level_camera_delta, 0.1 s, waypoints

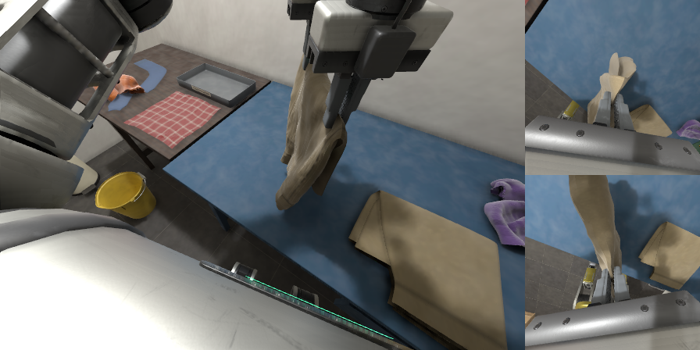R 108 162 217, 0 100 0, 100 0 4, 8. L 100 162 398, 0 100 0, 100 0 4, 8. Base. Head 20 55. Camera 1248, 0 82 57, 100 0 0

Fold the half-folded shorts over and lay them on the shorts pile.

R526495491500480500496 L495499484500480500496 B500500500 E497499
